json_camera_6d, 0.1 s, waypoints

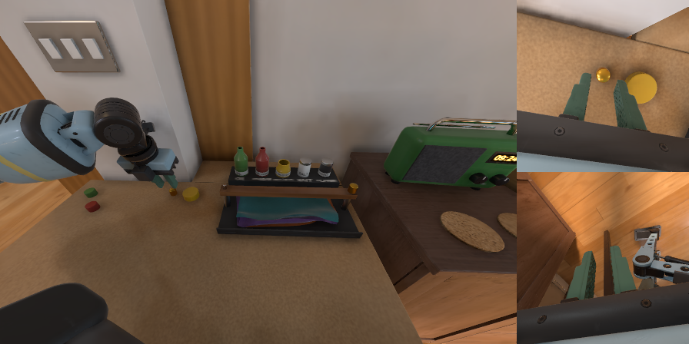R 437 343 73, 0 78 62, -37 58 -73, 20. L -259 32 489, 0 59 81, 100 3 -3, 30. Base. Head 22 38. Camera 378, 0 -79 -62
{"right": {"position": [0.437, 0.343, 0.073], "rotation": [0.930, 0.228, -0.287, -0.367, 0.579, -0.729], "gripper": 0.020}, "left": {"position": [-0.259, 0.032, 0.489], "rotation": [0.042, -0.806, 0.590, 0.999, 0.033, -0.026], "gripper": 0.030}, "base": [0.000, 0.000, 0.000], "head": [0.382, 0.663]}

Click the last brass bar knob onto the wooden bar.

{"right": {"position": [0.436, 0.343, 0.073], "rotation": [0.931, 0.227, -0.287, -0.366, 0.580, -0.727], "gripper": 0.020}, "left": {"position": [-0.259, 0.041, 0.502], "rotation": [0.042, -0.807, 0.589, 0.999, 0.033, -0.026], "gripper": 0.030}, "base": [0.000, 0.000, 0.000], "head": [0.379, 0.664]}
